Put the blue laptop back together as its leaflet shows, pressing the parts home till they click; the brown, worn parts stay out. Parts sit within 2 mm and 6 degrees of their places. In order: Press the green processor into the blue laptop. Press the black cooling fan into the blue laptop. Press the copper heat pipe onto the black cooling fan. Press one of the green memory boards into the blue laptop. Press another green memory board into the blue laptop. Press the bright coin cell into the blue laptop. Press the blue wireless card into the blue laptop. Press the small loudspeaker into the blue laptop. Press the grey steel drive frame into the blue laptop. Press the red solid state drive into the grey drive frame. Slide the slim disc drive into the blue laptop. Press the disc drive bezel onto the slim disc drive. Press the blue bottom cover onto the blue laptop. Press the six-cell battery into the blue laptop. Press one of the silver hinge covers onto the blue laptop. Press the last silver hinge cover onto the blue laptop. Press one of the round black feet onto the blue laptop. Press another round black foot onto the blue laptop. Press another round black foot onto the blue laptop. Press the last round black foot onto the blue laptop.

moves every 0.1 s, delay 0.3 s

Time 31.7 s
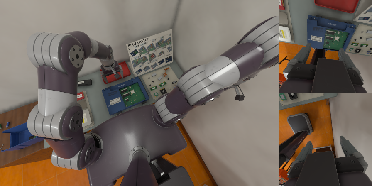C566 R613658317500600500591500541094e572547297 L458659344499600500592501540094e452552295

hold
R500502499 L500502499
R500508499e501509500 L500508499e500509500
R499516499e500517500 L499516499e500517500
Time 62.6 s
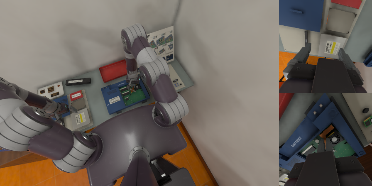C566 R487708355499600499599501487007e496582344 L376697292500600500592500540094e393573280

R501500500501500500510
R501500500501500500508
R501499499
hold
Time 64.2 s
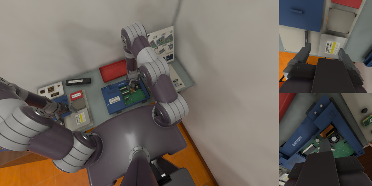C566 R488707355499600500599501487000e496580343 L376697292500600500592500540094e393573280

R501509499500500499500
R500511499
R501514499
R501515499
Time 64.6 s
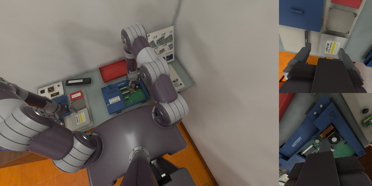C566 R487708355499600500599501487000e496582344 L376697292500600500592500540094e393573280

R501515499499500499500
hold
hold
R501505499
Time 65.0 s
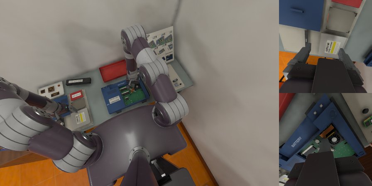C566 R487708356500600500599501487000e495582346 L376697293500600500592499540094e393573282

R502495499500501500500
R510488500500506500500
R519483500500511500540
R526488500500515500540
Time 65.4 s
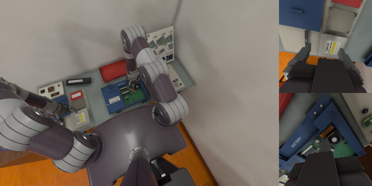C566 R488707355500600500599500486000e495581344 L376697292500600500592500540094e393573280

R529496501500518500536
R529500502500519500500
R529500502500519500500
R529500502500518500500
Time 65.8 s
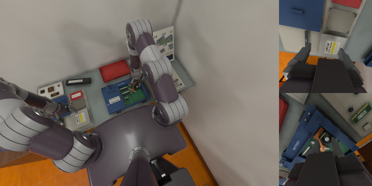C566 R497703356500600500594500465049e503577346 L376697292500600500592500540094e393573280

R530500501500519500500
R530500500500519500500
R530500500501519500500
R529500500500518500500
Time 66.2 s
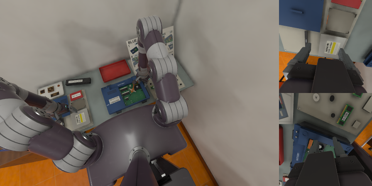C566 R510703357500600500580500440049e513576348 L376697292500600500592500540094e393573280

R529501500500518500500
R529503500500519500500
R528505499500518500500
R522513499501514500500
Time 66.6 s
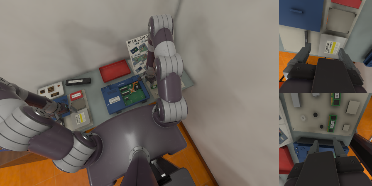C566 R523703359500600500560500420049e524576350 L376697292500600500592500540094e393573280

R514519498501509500500
R507514498500504500500
Re502506492
Re499502491
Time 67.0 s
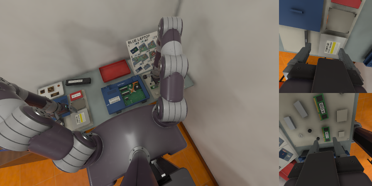C566 R532708360500600500542500409049e532581352 L376697292500600500592500540094e393573280

Re499501490
Re499502491
hold
R500500499
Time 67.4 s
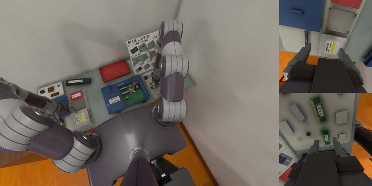C566 R533710359500600500541500409049e533582352 L376697292500600500592500540094e393573280

hold
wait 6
R500510498501501500490
R499521498
R499520499500500501500
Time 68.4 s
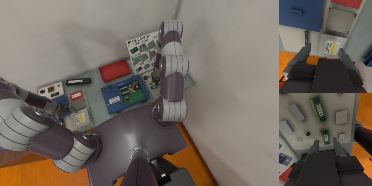C566 R532710359500600500541500409049e533582352 L376697292500600500592500540094e393573280

R500513499
R501506499
hold
hold
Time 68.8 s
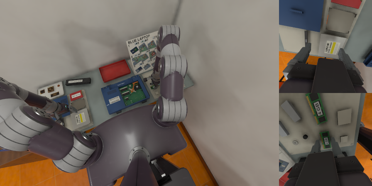C566 R532718359500600500540500408039e533590354 L376697292500600500592500540094e393573280

R500499499500500500488
hold
hold
hold
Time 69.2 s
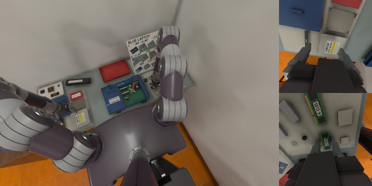C566 R532718359500600500540500408033e533591355 L376697292500600500592500540094e393573280

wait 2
R501485499
R499471499
R488466497e488469485
R476469495e477472485
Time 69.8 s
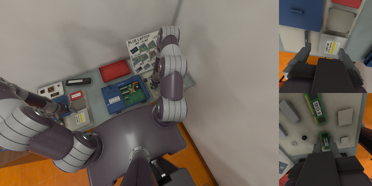C566 R532716359500600500540500408029e533588354 L376697292500600500592500540094e393573280

R464480493500500500500e466482490 Le501500500
R455492492e460493492
R451499491e456500490
R451499492
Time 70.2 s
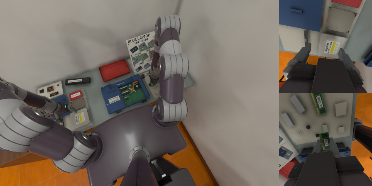C566 R522702358500600501540501408029e524575349 L376695292500600500592500540094e393572280

R452498492
R451498492
R450498493
R450498493
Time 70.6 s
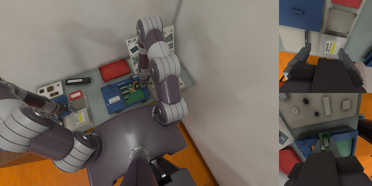C566 R502702353500600500540500408029e506575344 L376695292500600500592500540094e394571279

R450498493
R452500492
R463505493
R475509495
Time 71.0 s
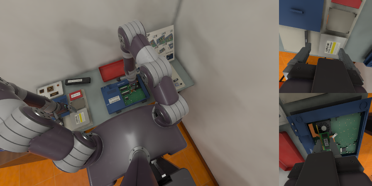C566 R480701350501600500540500408029e491575336 L376695292500600500592500540094e394571279

R488506498
R497502499
hold
hold
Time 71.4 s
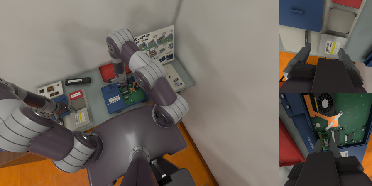C566 R469704348501600500540500408029e483579333 L376695292500600500592500540094e394571279

hold
hold
hold
hold
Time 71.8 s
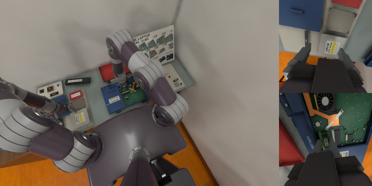C566 R468704348500600500540500408029e483579333 L376695292500600500592500540094e394571279

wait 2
R500504500
R500509500
R501509499
R501505499
hold
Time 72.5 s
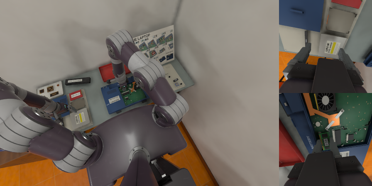C566 R468706348500600500540500408029e483581333 L376695292500600500592500540094e394571279

hold
hold
R501500500500500500506
hold
hold
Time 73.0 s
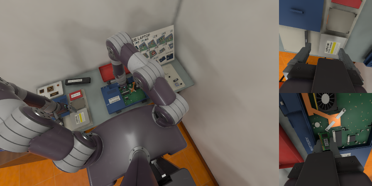C566 R468707348500600500540500408029e482583333 L376695292500600500592500540094e394571279

hold
R502497499
R502494499
R501494499
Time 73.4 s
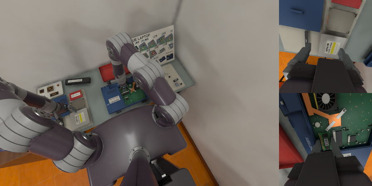C566 R468708348500600500540500408035e482583333 L376695292500600500592500540094e394571279

hold
R501498500
R501499500500500500465
hold
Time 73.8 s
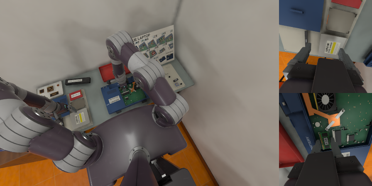C566 R468706348500600500540500408035e483581333 L376695292500600500592500540094e394571279

hold
hold
hold
R502503498
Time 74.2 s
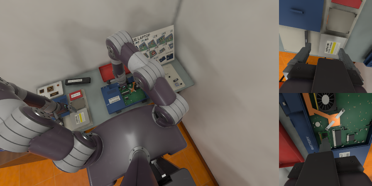C566 R468706348500600500540500408000e483581333 L376695292500600500592500540094e394571279

R502508498
R501510498
R501512499
R501513499
hold
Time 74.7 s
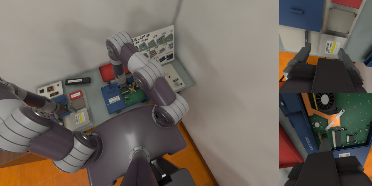C566 R468707348500600500540500408000e482583334 L376695292500600500592500540094e394571280

hold
R501503499
R504494499
R514485502500499500500
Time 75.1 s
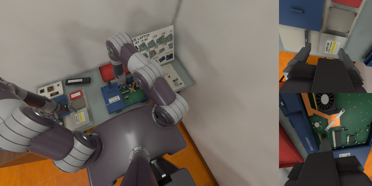C566 R467707349500600501540501408000e482583335 L376695293500600500592500540094e393572281

R526481505501498500540
R539487507500498500540
R547495510500498500529
R550499511500498500500
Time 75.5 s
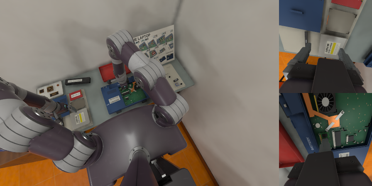C566 R472703348500600500541500409003e487577334 L376695292501600500592499540094e395571279

R550500512500498500500
R550499512500498500500
R550499511500498500500
R550498512500498500500
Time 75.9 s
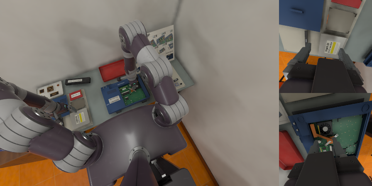C566 R491701353500600501544501410048e501575342 L376695292500600500592500540094e394571279

R549498513500498500500
R550499514499498500500
R550499514499497500500
R549498514500497500500
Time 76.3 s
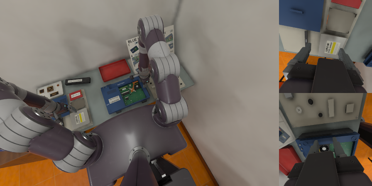C566 R513701358500600501547501412048e518575348 L376695292500600500592500540094e394571279

R549498514500498500500
R549500513500498500500
R547504512500498500500
R534512508
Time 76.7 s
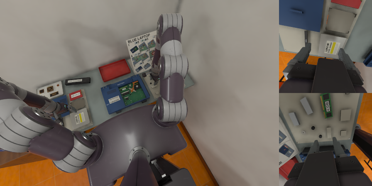C566 R534701363500600500550500414048e537575350 L376695292500600500592500540094e394571279

R519518504501499499500
R508513501
R502504500
hold
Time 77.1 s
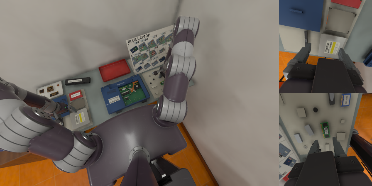C566 R550705368499600500552500415048e548581351 L375695292500600500592500540094e393571279

hold
R500499499500500500500
hold
hold
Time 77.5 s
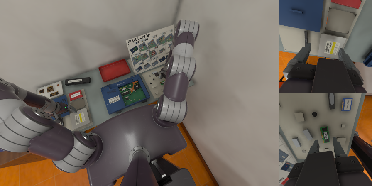C566 R552707368500600500553500415048e549582351 L376695292500600500592500540094e394571279

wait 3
R502510500500500500492
R504521501
R503520501
R501513500
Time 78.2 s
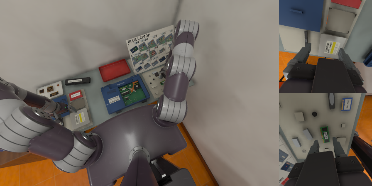C566 R552708368500600500553500415048e549584352 L376695292500600500592500540094e394571279

R500506499
hold
hold
R500499499500500500487
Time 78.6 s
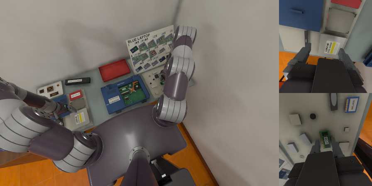C566 R552716368500600500553500415040e550590353 L376695292500600500592500540094e393571279

hold
hold
hold
hold
